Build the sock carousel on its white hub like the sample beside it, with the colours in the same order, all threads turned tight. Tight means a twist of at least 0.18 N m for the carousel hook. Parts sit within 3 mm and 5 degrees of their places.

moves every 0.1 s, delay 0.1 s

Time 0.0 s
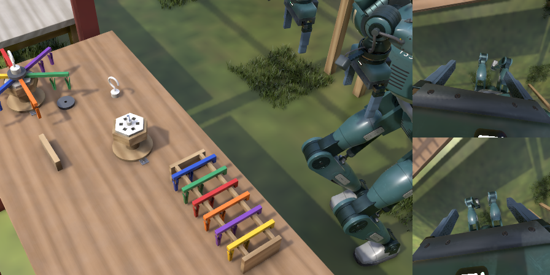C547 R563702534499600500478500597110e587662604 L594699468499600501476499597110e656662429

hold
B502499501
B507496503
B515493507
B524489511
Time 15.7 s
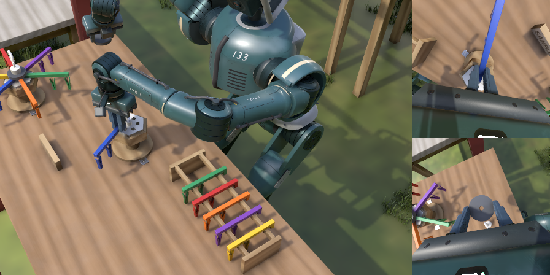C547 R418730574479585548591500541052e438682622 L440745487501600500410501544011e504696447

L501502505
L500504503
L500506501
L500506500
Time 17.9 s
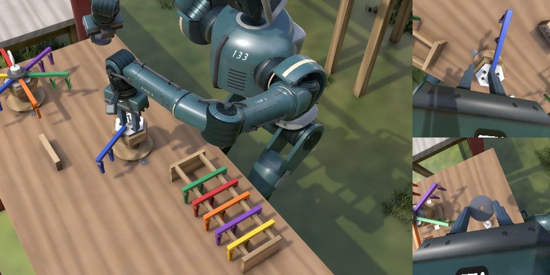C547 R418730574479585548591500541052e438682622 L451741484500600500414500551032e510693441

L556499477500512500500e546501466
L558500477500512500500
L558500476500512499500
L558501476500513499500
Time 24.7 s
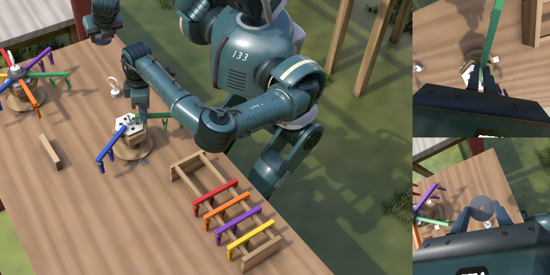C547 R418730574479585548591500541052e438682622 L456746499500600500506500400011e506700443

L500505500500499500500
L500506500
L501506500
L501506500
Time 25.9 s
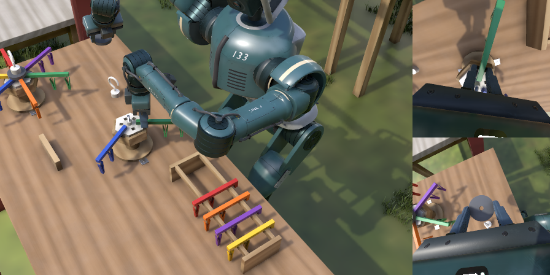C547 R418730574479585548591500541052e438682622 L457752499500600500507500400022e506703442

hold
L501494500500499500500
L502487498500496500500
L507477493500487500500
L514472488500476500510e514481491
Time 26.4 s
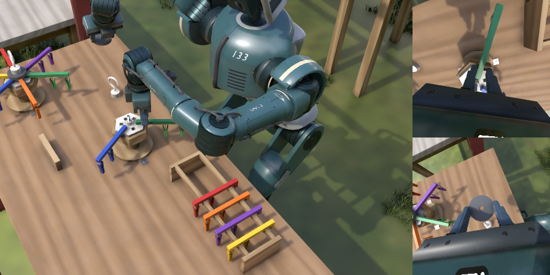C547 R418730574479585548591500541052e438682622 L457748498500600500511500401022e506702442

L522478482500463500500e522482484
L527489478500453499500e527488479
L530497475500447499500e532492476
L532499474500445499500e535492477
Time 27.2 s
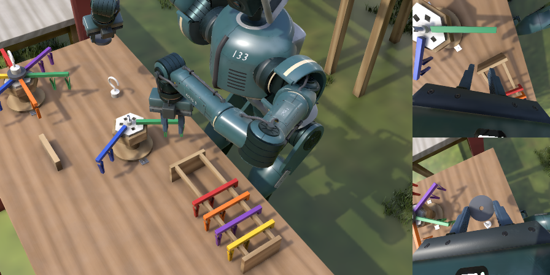C547 R418730574479585548591500541052e438682622 L480740479499600500600501494032e531693426

L531500474500445499500
L531500474500445499500
L532500474500444499500e545500492
L531500475500445499500e546501494
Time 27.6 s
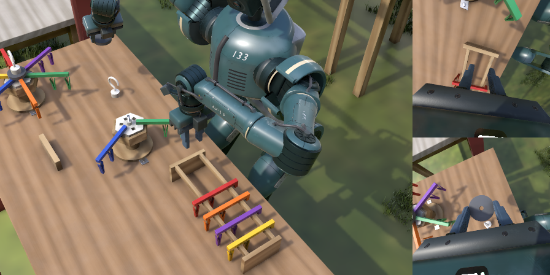C547 R418730574479585548591500541052e438682622 L494740468500600500573500568032e549692420

L531500475500445500500e546505496
L531502474500445499500e545509498
L531508474500446499500
L529517476500448499500
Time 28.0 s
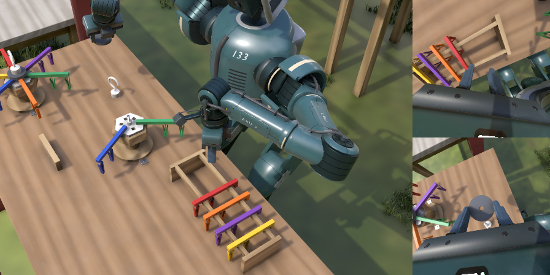C547 R418730574479585548591500541052e438682622 L507741457500600500501500600032e569694418

L523526481500457500500
R500500500 L518530486500468499500
L510522492500482499500
L504511496499492500500
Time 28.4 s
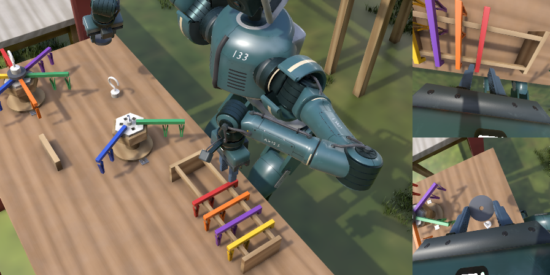C547 R418730574479585548591500541052e438682622 L516752449500600501447499585032e584704419

L501503499499498500500
hold
hold
L500501499500501500500
L501504499
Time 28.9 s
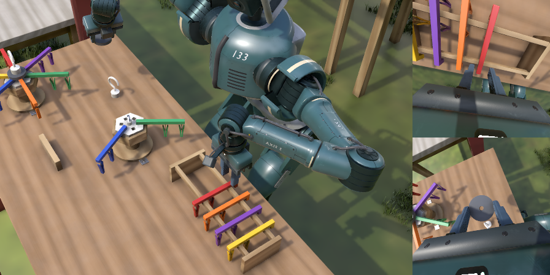C547 R418730574479585548591500541052e438682622 L517753449500600500444500583032e586705419

L501509499500501500500
L500512500
L500513500
L500511500500500500488
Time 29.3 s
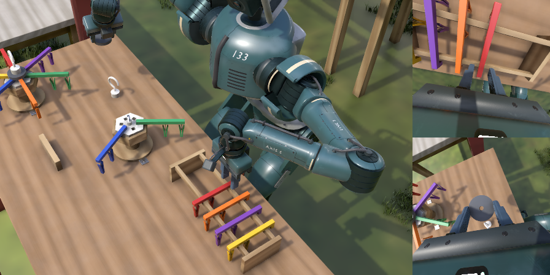C547 R418730574479585548591500541052e438682622 L517757448500600500445500584032e586706419

L500507500
L500503500
L500501500
hold
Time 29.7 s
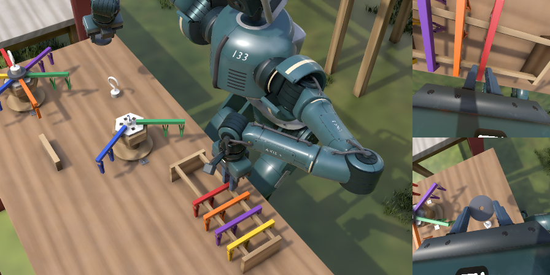C547 R418730574479585548591500541052e438682622 L517760448500600500445500583020e587707419

L500500500500500500480
hold
hold
hold
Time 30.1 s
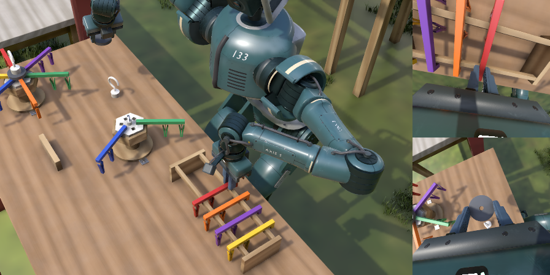C547 R418730574479585548591500541052e438682622 L517760448500600500445500583011e587707419

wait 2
L500496500
L500490500
L500477500
L498463501500501500500e496485501
L494452504500504500500e490479500
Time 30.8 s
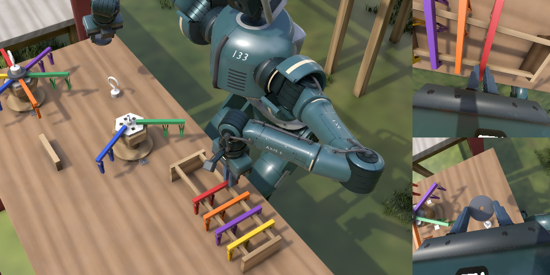C547 R418730574479585548591500541052e438682622 L517755448500600500445500583011e587706419

L487448509500507500500e479473500
L476451518500514500500
L465459527500520500500
L457474533500525500500
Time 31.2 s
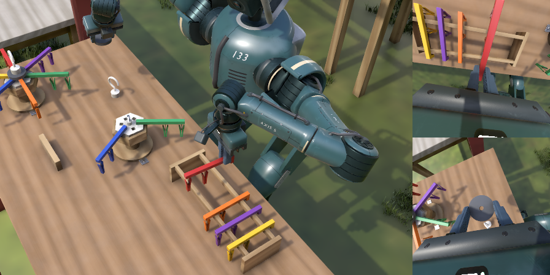C547 R418730574479585548591500541052e438682622 L511734452500600500455500589011e578695419

L452487536500527500500
L451495537500528500500e438480513
L450499538501529501500e440485518
L450501537501529501500e442491521
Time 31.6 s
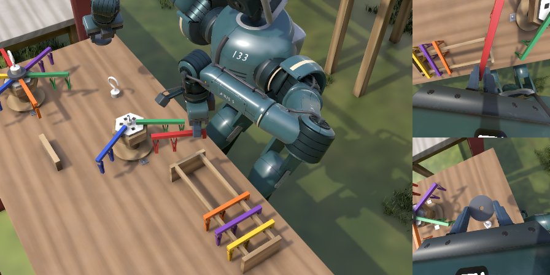C547 R418730574479585548591500541052e438682622 L492726467501600500492501600011e552684423

L450501537500529501500e443496525
L450500537500529501500e445498529
L450500537500528501500e447501533
L449501537500528501500e451504536
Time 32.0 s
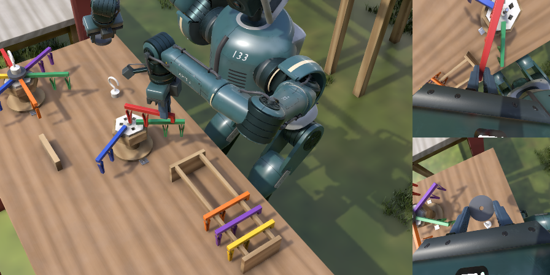C547 R418730574479585548591500541052e438682622 L471726484501600500534500594011e527681434

L450502536500528501500e454506540
L452506535501528501500e459509541
L455513532501525502500
L464526525500520502500
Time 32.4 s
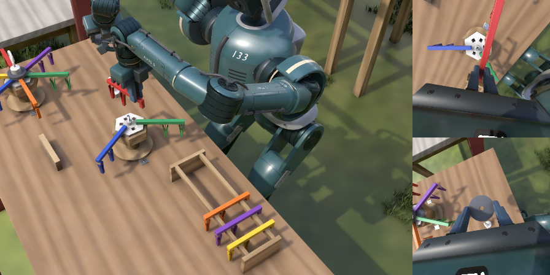C547 R418730574479585548591500541052e438682622 L451727500501600500569499572011e507683451

L475535517500514501500
L486537508500507501500
L494531502500503501500
L499519499e499506497
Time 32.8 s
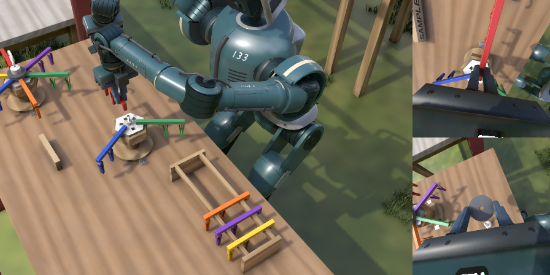C547 R418730574479585548591500541052e438682622 L440740508501600500583499556011e498691460

L500508499
L500502499
hold
hold
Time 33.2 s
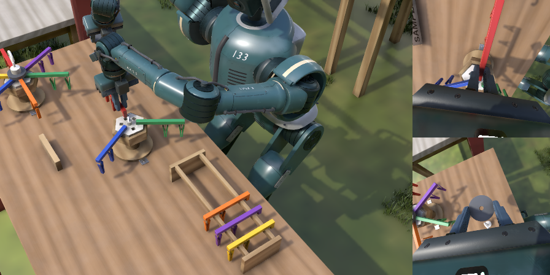C547 R418730574479585548591500541052e438682622 L439745508500600500584500555011e497693459

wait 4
L500501500
L501503500
L501505500
L500505500
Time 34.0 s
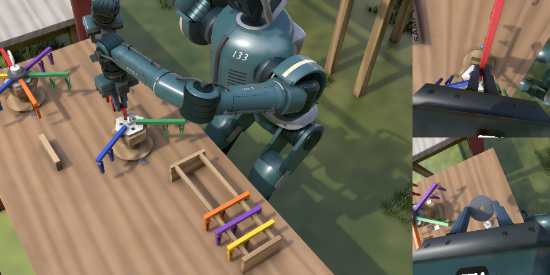C547 R418730574479585548591500541052e438682622 L439746508500600500584500555011e497693459

L500506500
L500506500
L500506500
L500506500
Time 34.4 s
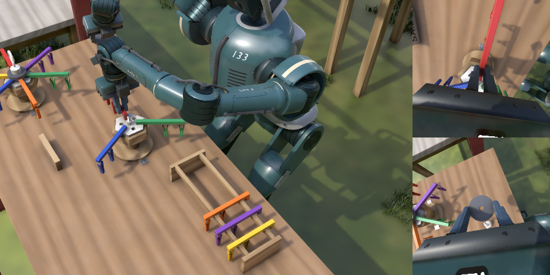C547 R418730574479585548591500541052e438682622 L440748508500600500584500555011e497695459

L500506500
L500505500
L500505500500500500511
L500504500
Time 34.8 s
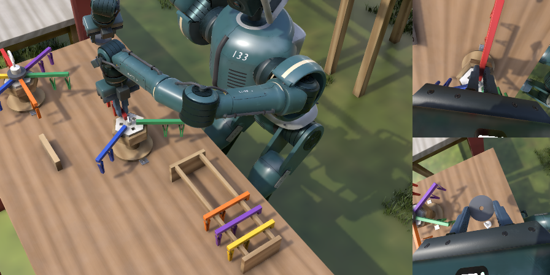C547 R418730574479585548591500541052e438682622 L439751508500600500584500555011e497696458

hold
hold
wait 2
L501494500
L503487498500499500500
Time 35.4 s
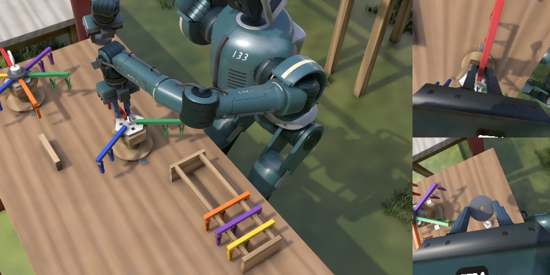C547 R418730574479585548591500541052e438682622 L439752508500600500584500555022e497697458

L510477492500495500500
L519471484500489500510
L531477474500483500500e527481470
L542489466500478500500e536485460
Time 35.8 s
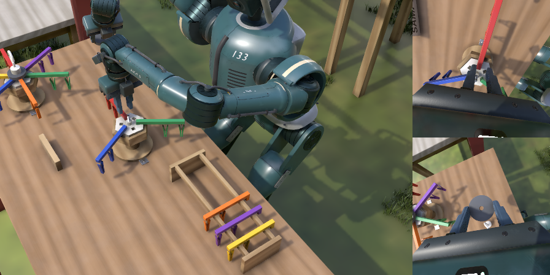C547 R418730574479585548591500541052e438682622 L444743504500600500579500561027e500692454

L548497460500475499500e543491456
L551500458500473499500e548495457
L551500458500472499500e552497461
L552500459500472499500e555500465
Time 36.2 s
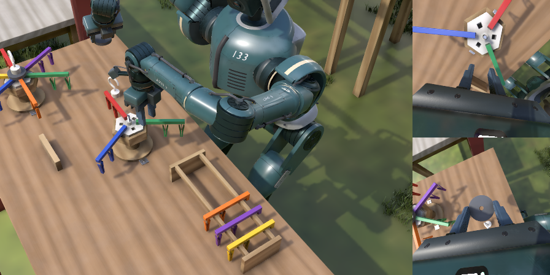C547 R418730574479585548591500541052e438682622 L463740488499600500553500585032e518687436

L551501458500473499500e559503469
L551501458500473499500e563505474
L551501458500472499500e565509479
L552501458500472499500e568513484
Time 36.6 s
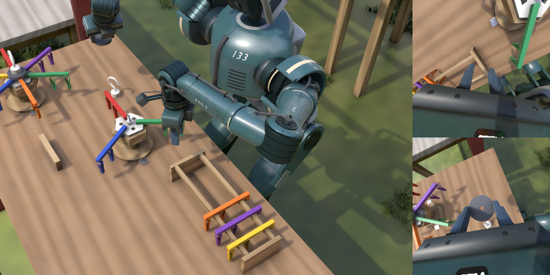C547 R418730574479585548591500541052e438682622 L484740471499600500516500599032e543688423

L552501458500473499500
L551502458500473499500
L550509459500473499500
L547518461500474499500
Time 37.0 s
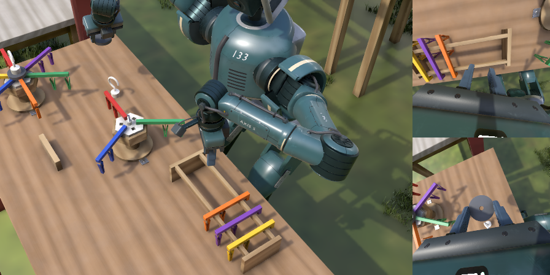C547 R418730574479585548591500541052e438682622 L506740453499600500476500597032e572696418

L539526467500479499500
L529530475500484499500
L517522486500491499500
L507512494499496499500
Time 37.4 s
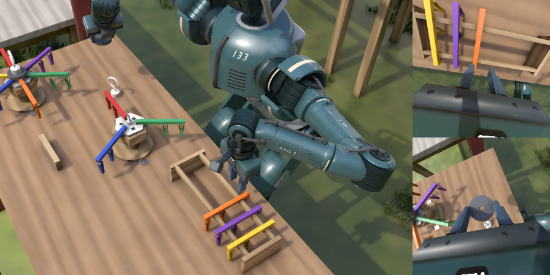C547 R418730574479585548591500541052e438682622 L522750439500600501447499585032e595709422

L502504498
hold
hold
hold
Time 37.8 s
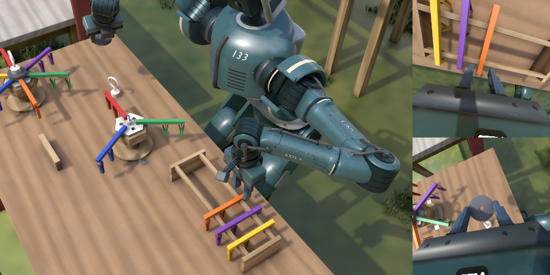C547 R418730574479585548591500541052e438682622 L525753437500600500444500583032e597711423

L499502500
L499504500500501501500
L500508500
L500512500500501500500
L500514500
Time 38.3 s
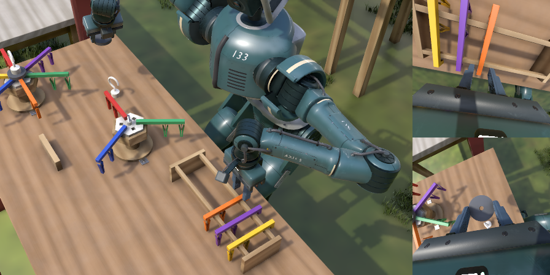C547 R418730574479585548591500541052e438682622 L524755437500600500445500583032e598712423

L500512500500500500488
L501507500
L500503500
hold
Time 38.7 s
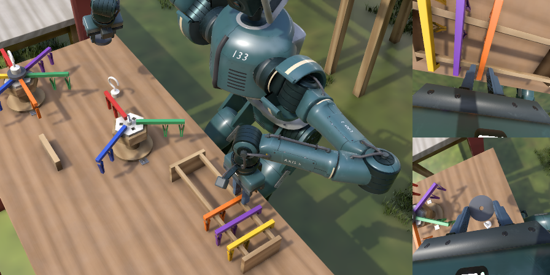C547 R418730574479585548591500541052e438682622 L524759437500600500445500584022e598713423

hold
L500500500500500500480
hold
hold
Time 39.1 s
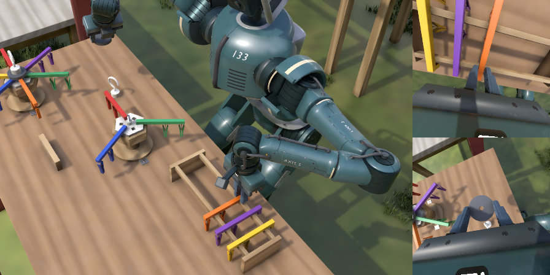C547 R418730574479585548591500541052e438682622 L524760437500600500445500584012e598713423

hold
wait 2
L500496500
L500490500
L499476500
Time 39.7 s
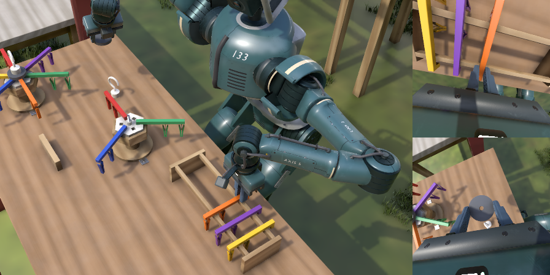C547 R418730574479585548591500541052e438682622 L524759437500600500445500584011e598712423

L498462501500499500500
L492451505500495500500e483479495
L483447511500489499500
L471451521500482499500
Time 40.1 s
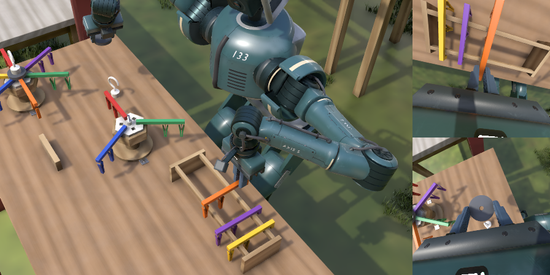C547 R418730574479585548591500541052e438682622 L522741439500600500441500581011e595708422

L460460529501475500500
L453475533500471500500
L449488536500469500500
L448497537501468500500e443468510
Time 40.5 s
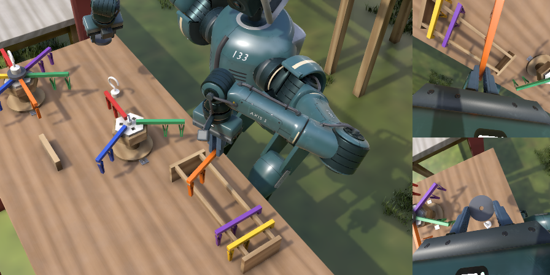C547 R418730574479585548591500541052e438682622 L505727451501600499416501554011e574691420

L448500536501467501500e445471515
L449500536500467501500e446474520
L449501536500468501500e446478525
L448501536500468501500e447481530
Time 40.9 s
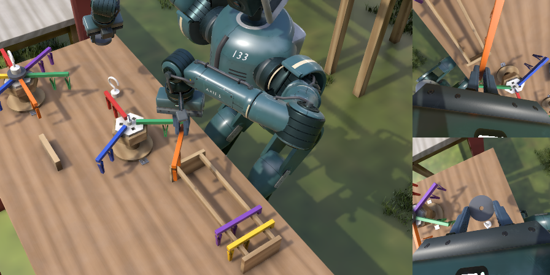C547 R418730574479585548591500541052e438682622 L483726467501600500400501509011e549678426

L448502536500468501500e449485533
L450506534500469501500e452490535
L453512532500471500500e456497534
L462525525500477500500e464505526
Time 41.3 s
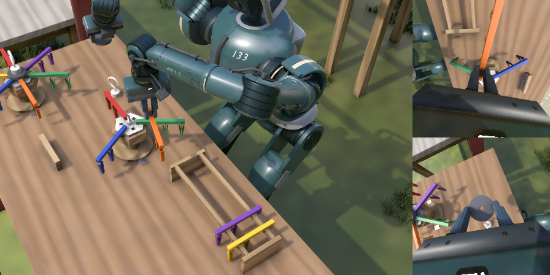C547 R418730574479585548591500541052e438682622 L462728483501600500407500464011e527671440

L473536517500483501500e473511515
L486538508501491501500e483513505
L494533502501496501500
L499521499
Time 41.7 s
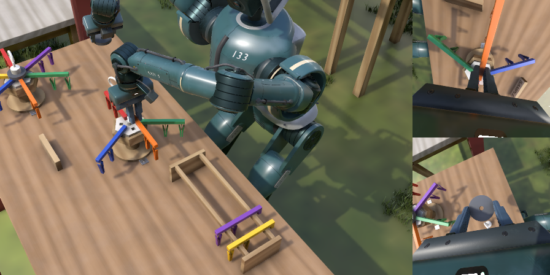C547 R418730574479585548591500541052e438682622 L452741489500600500416501446011e515675448

L500509499
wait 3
L500500500
hold
hold
L500501499
L499503499
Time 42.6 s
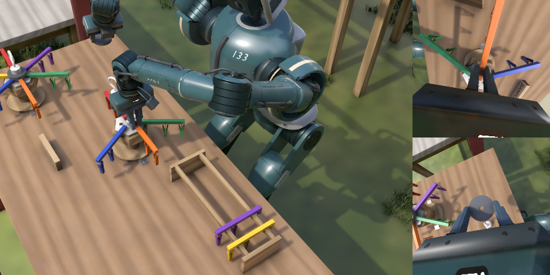C547 R418730574479585548591500541052e438682622 L452745489500600501416500445011e514677447

L499505499
L499506499
L500506500
L500506500
